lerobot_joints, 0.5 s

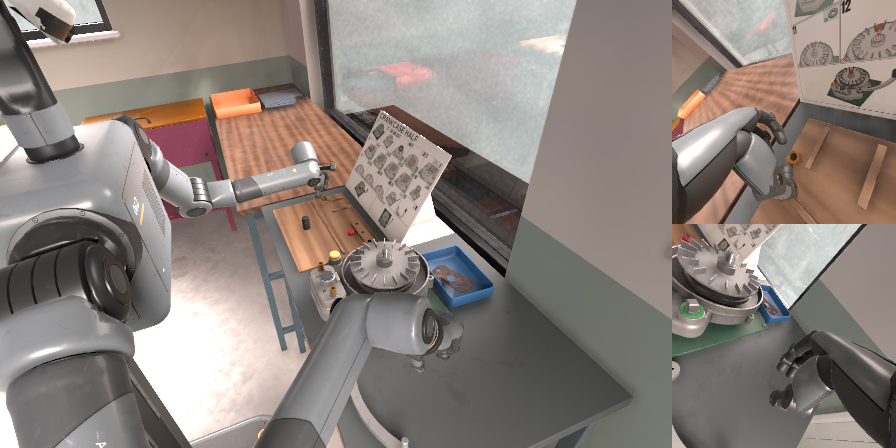R joints 5 66 -23 127 46 -58 23, 508 -251 129, -1 -2 -100, 91 42 -1, 30, tips 17 24 124, 26 70 125, 6 70 125, -13 40 67. L joints 11 34 -2 81 1 -75 65, 561 529 35, -1 -1 -100, -49 -87 1, 17, tips 17 -23 108, 26 -69 109, 6 -44 75, -13 -40 66. Torso joints 761. Base. Camera 262 -575 702, 24 78 -58, 93 -35 -8
{"right_j1.pos": 4.8, "right_j2.pos": 65.5, "right_j3.pos": -22.9, "right_j4.pos": 126.8, "right_j5.pos": 46.0, "right_j6.pos": -57.7, "right_j7.pos": 22.8, "right_grip.pos": 31, "right_thumb_x.pos": 16.6, "right_thumb_y.pos": 23.5, "right_thumb_z.pos": 123.8, "right_index_x.pos": 25.6, "right_index_y.pos": 69.7, "right_index_z.pos": 124.8, "right_middle_x.pos": 5.6, "right_middle_y.pos": 70.2, "right_middle_z.pos": 124.6, "right_ring_x.pos": -13.1, "right_ring_y.pos": 40.2, "right_ring_z.pos": 67.0, "left_j1.pos": 11.1, "left_j2.pos": 33.8, "left_j3.pos": -2.5, "left_j4.pos": 80.6, "left_j5.pos": 1.4, "left_j6.pos": -74.5, "left_j7.pos": 64.8, "left_grip.pos": 18, "left_thumb_x.pos": 17.3, "left_thumb_y.pos": -22.9, "left_thumb_z.pos": 107.6, "left_index_x.pos": 26.0, "left_index_y.pos": -68.9, "left_index_z.pos": 109.0, "left_middle_x.pos": 5.6, "left_middle_y.pos": -43.6, "left_middle_z.pos": 74.6, "left_ring_x.pos": -13.1, "left_ring_y.pos": -40.4, "left_ring_z.pos": 66.2, "t1.pos": 760.9, "forward.pos": 0.0, "left.pos": 0.0, "turn_left.pos": 0.0}

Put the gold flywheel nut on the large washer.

{"right_j1.pos": 4.8, "right_j2.pos": 65.5, "right_j3.pos": -22.9, "right_j4.pos": 126.8, "right_j5.pos": 46.0, "right_j6.pos": -57.8, "right_j7.pos": 22.8, "right_grip.pos": 31, "right_thumb_x.pos": 16.6, "right_thumb_y.pos": 23.3, "right_thumb_z.pos": 124.1, "right_index_x.pos": 25.3, "right_index_y.pos": 69.9, "right_index_z.pos": 124.8, "right_middle_x.pos": 5.6, "right_middle_y.pos": 70.2, "right_middle_z.pos": 124.7, "right_ring_x.pos": -13.1, "right_ring_y.pos": 40.2, "right_ring_z.pos": 67.1, "left_j1.pos": 11.2, "left_j2.pos": 33.6, "left_j3.pos": -2.8, "left_j4.pos": 79.6, "left_j5.pos": 1.0, "left_j6.pos": -73.7, "left_j7.pos": 65.2, "left_grip.pos": 18, "left_thumb_x.pos": 17.3, "left_thumb_y.pos": -23.1, "left_thumb_z.pos": 107.6, "left_index_x.pos": 25.9, "left_index_y.pos": -69.5, "left_index_z.pos": 109.0, "left_middle_x.pos": 5.6, "left_middle_y.pos": -43.7, "left_middle_z.pos": 73.9, "left_ring_x.pos": -13.2, "left_ring_y.pos": -40.4, "left_ring_z.pos": 66.3, "t1.pos": 760.9, "forward.pos": 0.1, "left.pos": 0.0, "turn_left.pos": 0.0}
